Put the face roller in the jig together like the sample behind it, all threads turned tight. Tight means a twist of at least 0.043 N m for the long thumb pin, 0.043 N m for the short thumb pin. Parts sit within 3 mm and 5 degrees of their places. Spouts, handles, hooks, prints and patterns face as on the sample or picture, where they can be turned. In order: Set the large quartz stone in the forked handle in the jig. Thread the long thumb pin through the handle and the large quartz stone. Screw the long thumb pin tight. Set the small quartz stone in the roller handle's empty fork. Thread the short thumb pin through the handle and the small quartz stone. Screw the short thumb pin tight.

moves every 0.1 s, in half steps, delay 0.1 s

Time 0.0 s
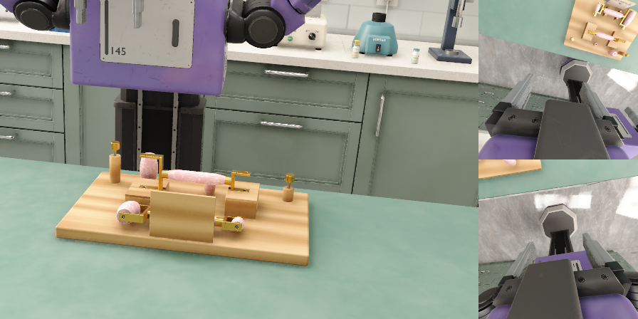C521 R441550542500600500400500503094e359498558 L541519500499600500400499503094e564500572

hold
R494500501500518500500 L493506500500502500500
R484500501500548500500 L482516497500504500500
R469500501500574500500 L459536494500528500500
R456500502500586500500 L434558490501564498500
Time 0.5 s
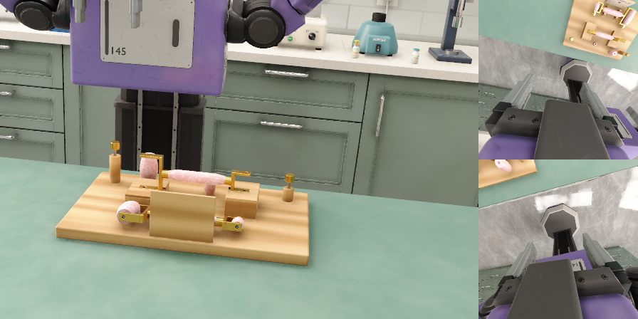C521 R439550542500600500403500525094e357498560 L539521499500600500400500507094e564501571

R452500501500588500500 L411578488500600500500
R456500502500588500500 L397592487500624500460
R470500500500572500500 L390600487500634500460
R486498502500544500500 L387604487500638500471
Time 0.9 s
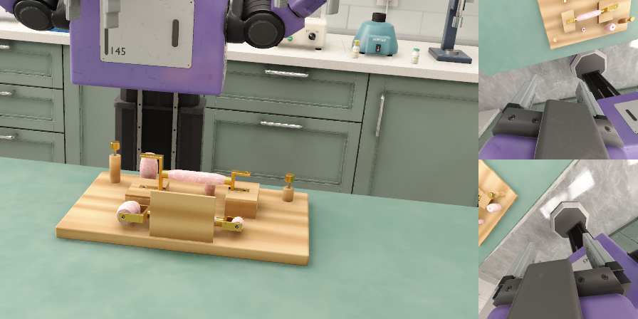C521 R432550542500600500427500568094e351500565 L522535497501600500425500566054e565505565

L385604486500640503500
R500500500 L384604485500640503500
L385606486500640503500
L385606486500640503500
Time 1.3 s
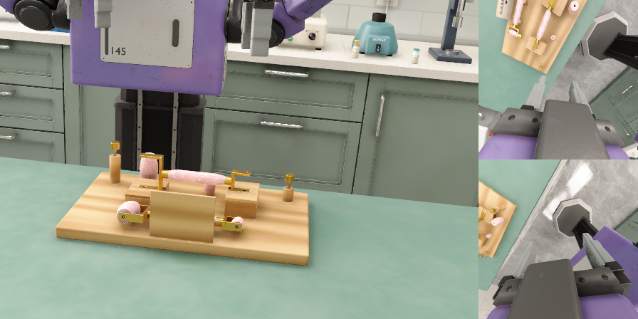C521 R432550542500600500433500574094e351500565 L503553495501600500497500600048e560508555

L385606486499640502500
L385606486499640502500
L390606487499638502500
L394604487502634501500
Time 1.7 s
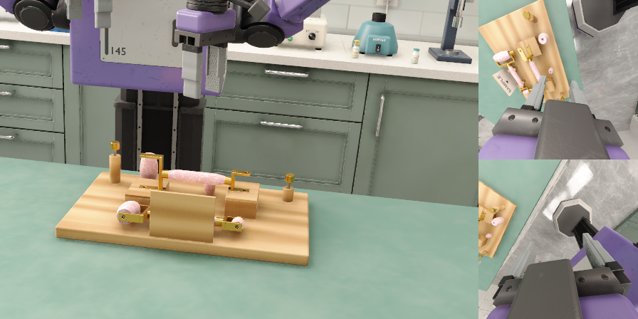C521 R432550542500600500433500574094e351500565 L484571492501600500571500571048e551512543

L406594489502614501500
L420582490499588502500
L442564491499556502500
L464546495
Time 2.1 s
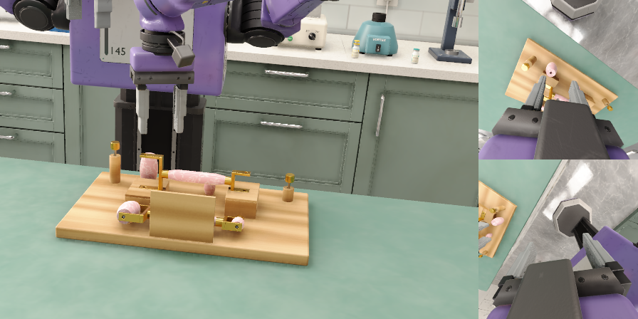C521 R431550542500600500433500574094e351500565 L470586490501600501598499521048e540517534

L481528496
L492514497499502502500
hold
hold
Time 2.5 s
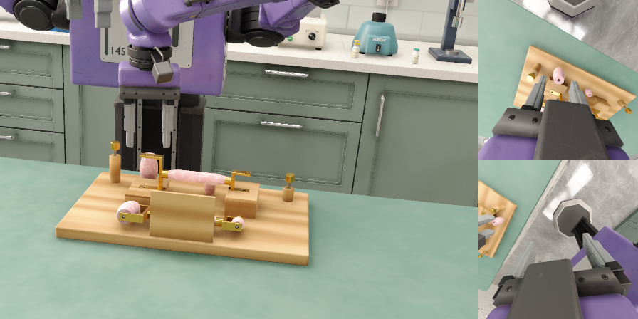C521 R432550542500600500433500574094e351500565 L468589490500600500599500517048e538519532

hold
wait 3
L502514501
L503532502
L503554502
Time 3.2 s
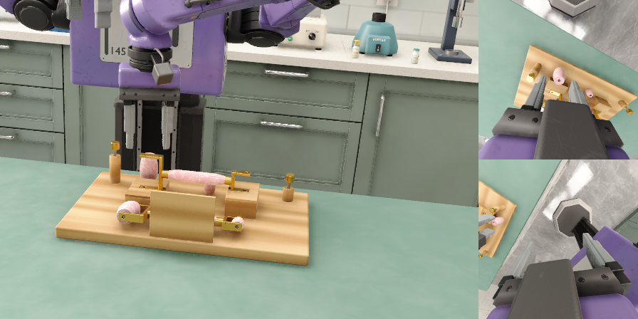C521 R432550542500600500433500574094e351500565 L468591490500600500599500517048e538520532

L503566500
L502562501
L500546500
L499524502
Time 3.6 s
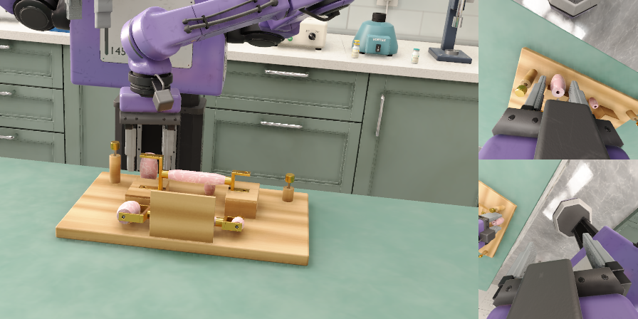C521 R432550542500600500433500574094e351500565 L468601490500600500599500517048e538524530

hold
hold
hold
hold
L500500500500500500460
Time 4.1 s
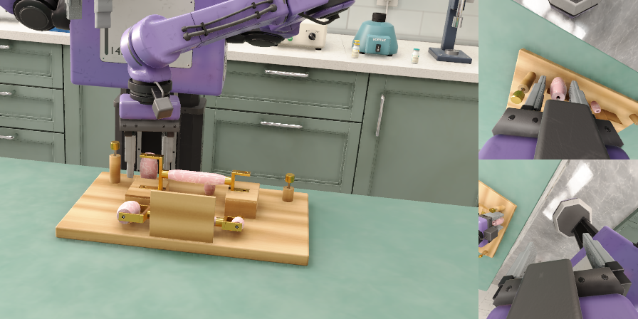C521 R432550542500600500433500574094e351500565 L468603490500600500599500517048e538525529

L500500500500500500460
L500500500500500500466
hold
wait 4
L500490500500494500500
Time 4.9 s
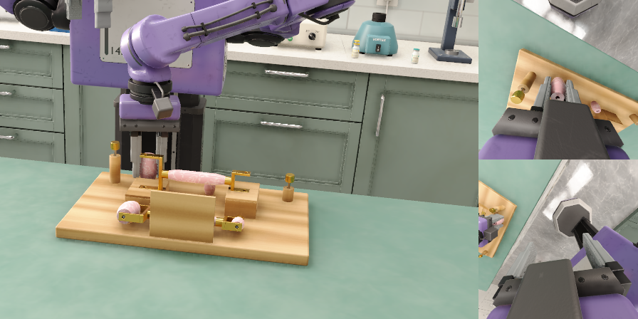C521 R432550542500600500433500574094e351500565 L468603490500600500599500517029e538525529

L500478497500484500500
L494464491500456500500
L489456482500426500500
L478458466500398500500
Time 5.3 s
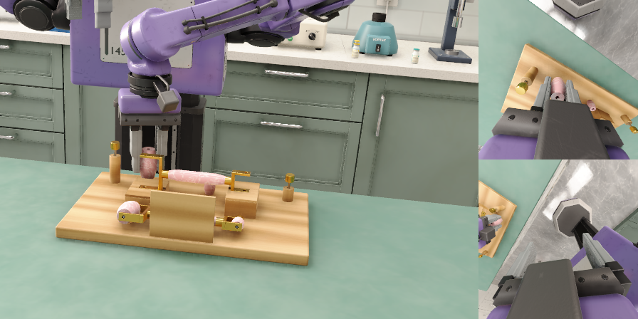C521 R432550542500600500433500574094e351500565 L467598489500600500593500537029e538523530

L469468454500382500500
L464484448500378500500
L463498447498384499500
L469508454498400499500
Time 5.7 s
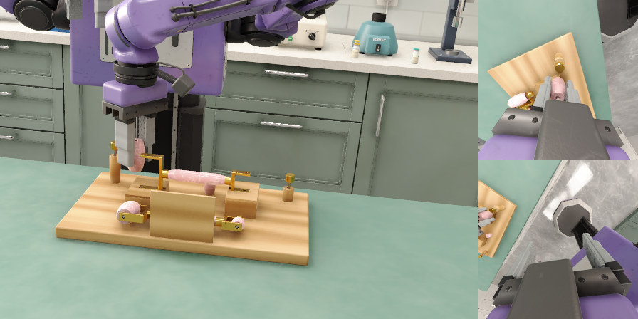C521 R432550542500600500433500574094e351500565 L462594481500600500548500588029e529524527

L477516465498420499500
L485518476499446502500
L492518487499470502500
L496512495499486502500
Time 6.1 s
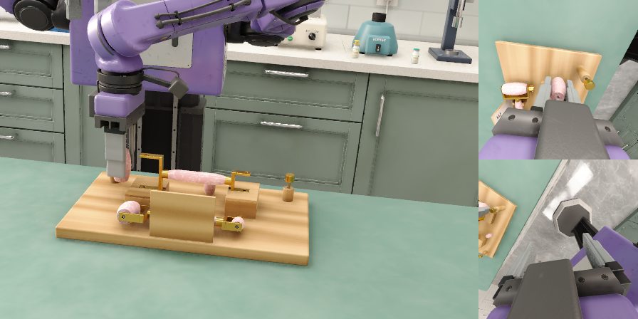C521 R432550542500600500433500574094e351500565 L459597476500600500512500599029e524527525

hold
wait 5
L502500501
L504500501
L510500500
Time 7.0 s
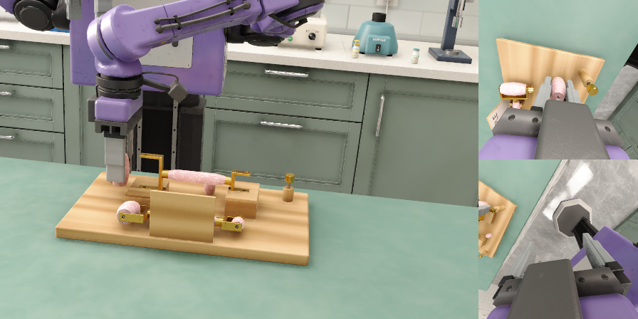C521 R432550542500600500433500574094e351500565 L458598475500600500509500600029e524527525

L513498500
L513498500
L513498500
L513500500
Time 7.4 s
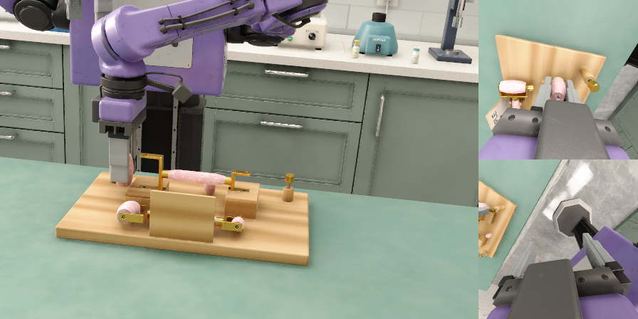C521 R432550542500600500433500574094e351500565 L460598475500600500509500600029e526527526

L514500498
L514500498
L514498498
L513498500
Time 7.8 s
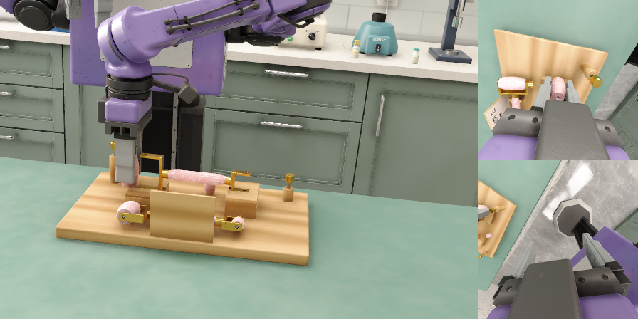C521 R432550542500600500433500574094e351500565 L463598475500600500509500600029e528527526

L513498500
L513500500
L514500498
L514500498
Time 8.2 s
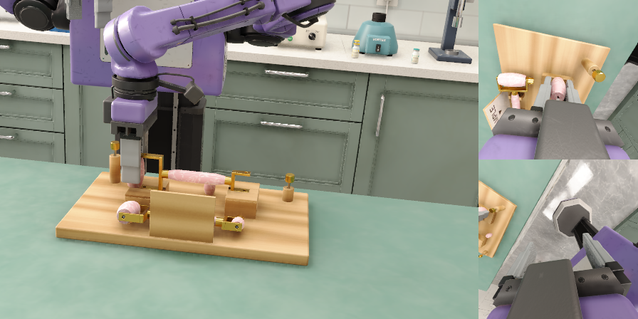C521 R432550542500600500433500574094e351500565 L465598475500600500509500600029e530527526

L513498500
L513498500
L513498500
L511500498
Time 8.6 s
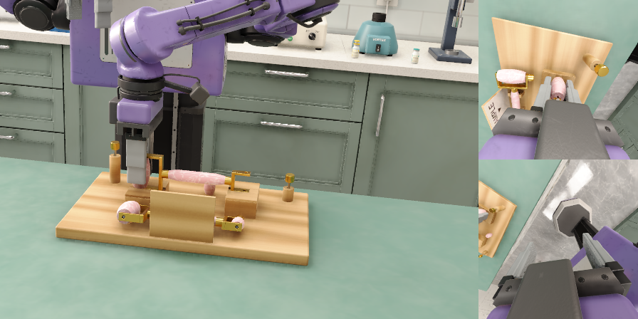C521 R432550542500600500433500574094e351500565 L467598475500600500509500600029e531527527

hold
hold
hold
hold
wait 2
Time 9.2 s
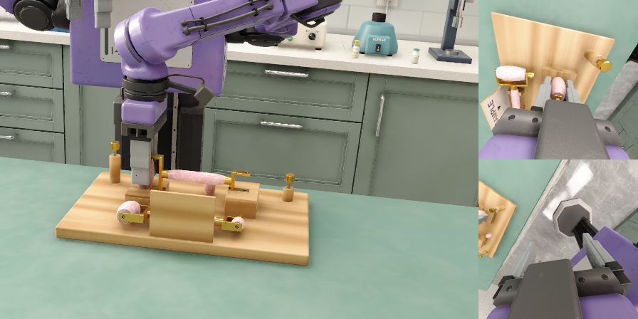C521 R432550542500600500433500574094e351500565 L468598475500600500509500600029e532527527

hold
L500500500500500500513
hold
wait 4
L500488500
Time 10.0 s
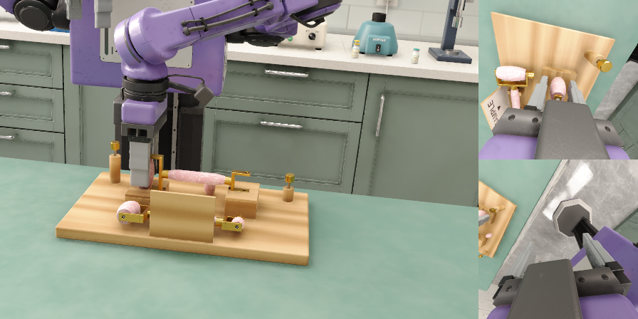C521 R432550542500600500433500574094e351500565 L468598475500600500509500600042e532527527

L500472500
L499442502500498500500
L498420503500494500488
L488408513500488500500
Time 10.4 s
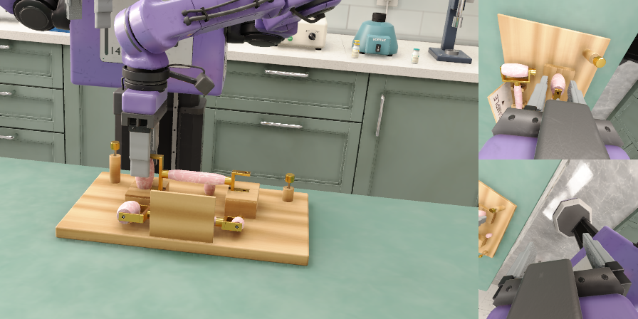C521 R432550542500600500433500574094e351500565 L468590475500600500508500600030e532523528

L475416526500480500500
L455448546501474498500
L441482558501470498500
L440514560500472500500
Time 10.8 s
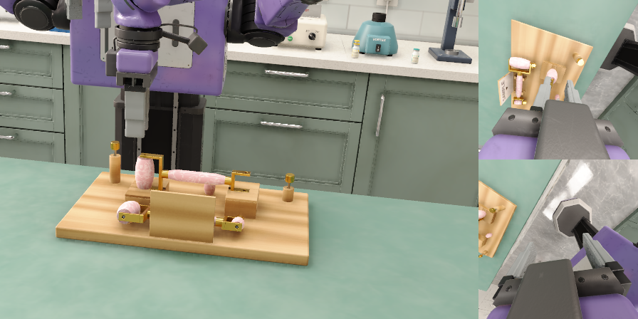C521 R432550542500600500433500574094e351500565 L462580481500600500495500600030e529518530

L449530551500476500500
L465534536502484501500
R500500500 L479528521
hold
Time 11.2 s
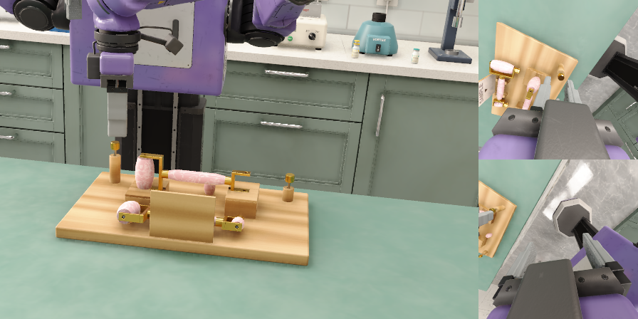C521 R432550542500600500433500574094e351500565 L455585488500600500483500599030e527519529

hold
hold
hold
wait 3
L500512500
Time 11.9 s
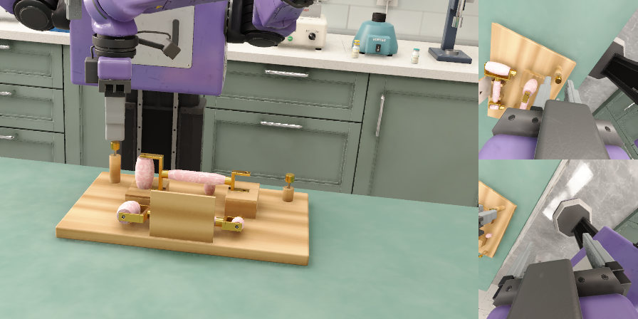C521 R431550542500600500433500574094e351500565 L454586488500600500483500599030e527519529

L502522501
L502530501
L502526501
L500518500
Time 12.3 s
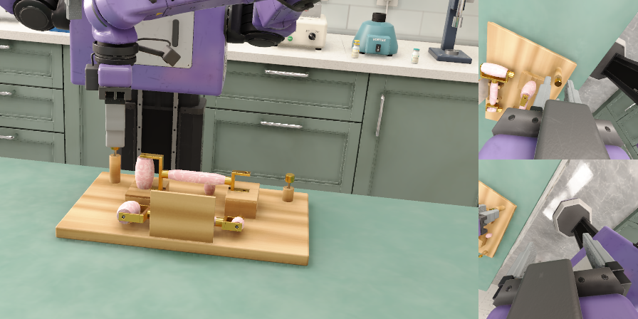C521 R431550542500600500433500574094e351500565 L454590488500600500483500599030e527521528

hold
hold
hold
L500500500500500500470
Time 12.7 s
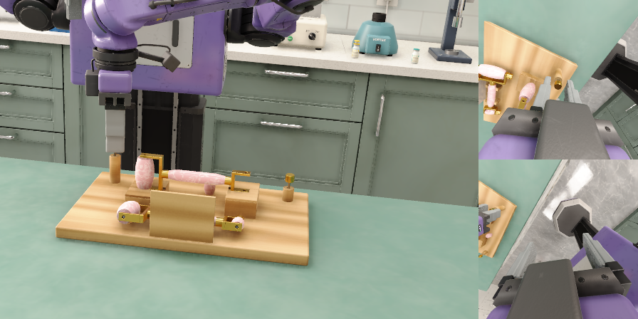C521 R431550542500600500433500574094e351500565 L454591488500600500483500599030e527522528

hold
hold
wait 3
L500488500
L500472500
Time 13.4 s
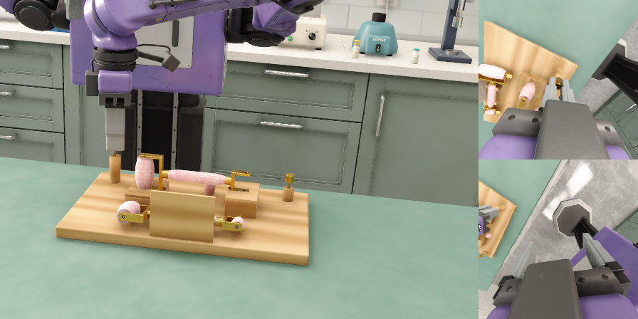C521 R431550542500600500433500574094e351500565 L454591488500600500483500599013e527522528

L500452500
L500436500
L500428500
L501426498
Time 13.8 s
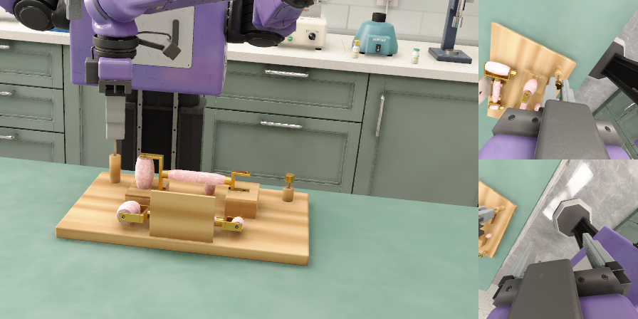C521 R431550542500600500433500574094e351500565 L454581488500600500483500599013e527517530

L509432492
L523440480
L544452458
L562466441
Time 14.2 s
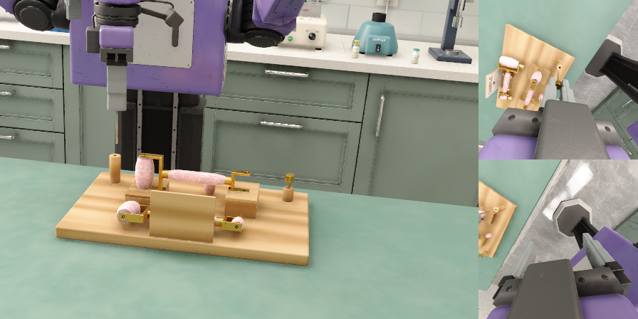C521 R431550542500600500433500574094e351500565 L456571486500600500483500599013e527513532

L566482437
L557496445
L539508462
L523514477
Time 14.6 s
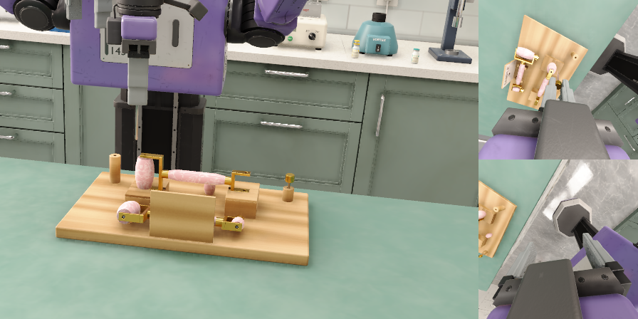C521 R432550542500600500433500574094e351500565 L467568476500600501483499599013e529514532

L510512490
hold
hold
hold
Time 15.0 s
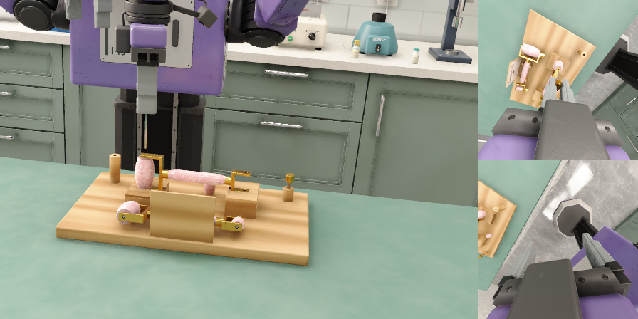C521 R431550542500600500433500574094e351500565 L469570475500600500483500599013e530515532

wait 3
L500502500
L500506500
L499510502498490499500
L499512502498472499500
L500512500500454500500
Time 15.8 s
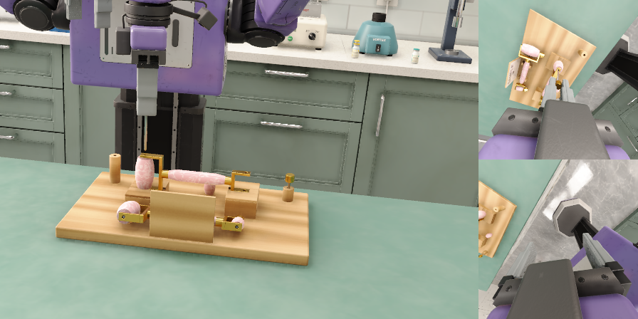C521 R431550542500600500433500574094e351500565 L469571475500600500481500598013e530515532

L500510500500442500500
L500506500500436500500
L500504500500434500500
L500502500500434500500
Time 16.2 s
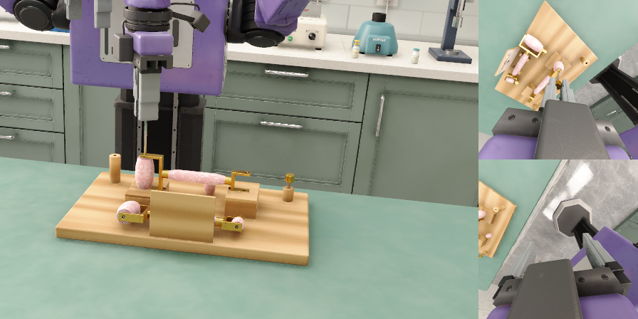C521 R431550542500600500433500574094e351500565 L469573475500600500449500586013e530516531

L500504500500432500500
L500508500500438500500e499498502
L500512500499456502500
L500512500
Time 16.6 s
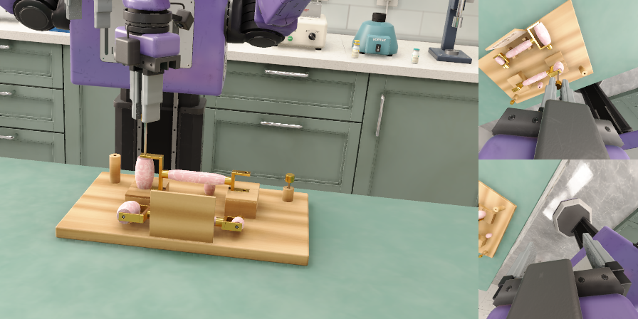C521 R431550542500600500433500574094e351500565 L469574474500600500421500561013e530516531

L500512500
L500514500
L500514500
L500514500
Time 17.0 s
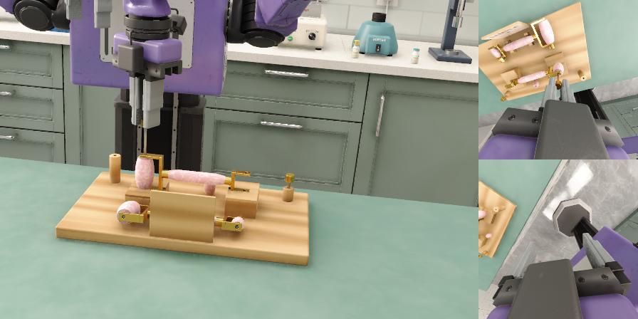C521 R431550542500600500433500574094e351500565 L469576475500600500417500556013e531517531

L500514500
L500514500
L500514500
L500514500
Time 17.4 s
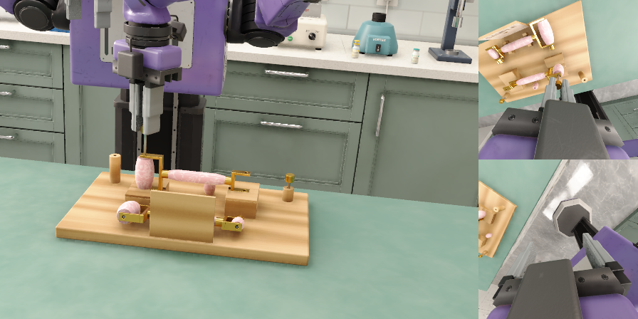C521 R431550542500600500433500574094e351500565 L469578474500600500417500556013e531518530

L499514502
L499514502
L500514500
L500514500
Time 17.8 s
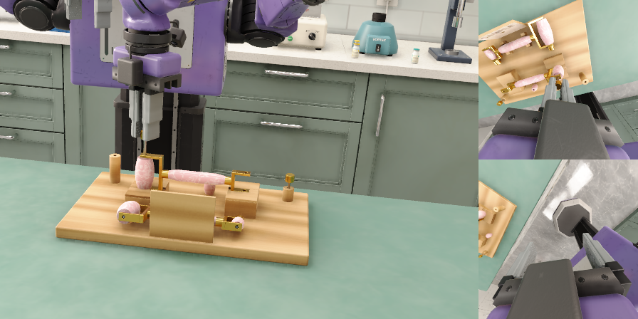C521 R431550542500600500433500574094e351500565 L468581475500600500418500557013e531519530

L500514500
L500514500
L500514500
L500514500
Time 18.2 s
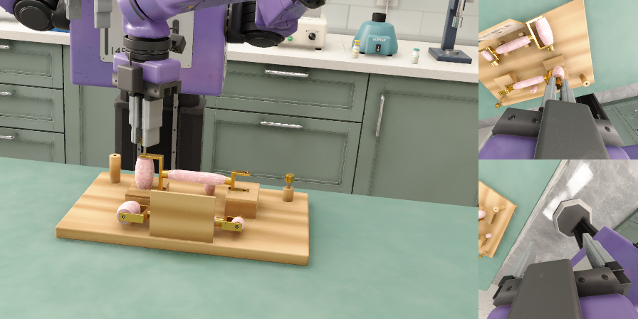C521 R431550542500600500433500574094e351500565 L468583475500600500417500556013e531520530

L500514500
L500514500
L500514500
L500512500
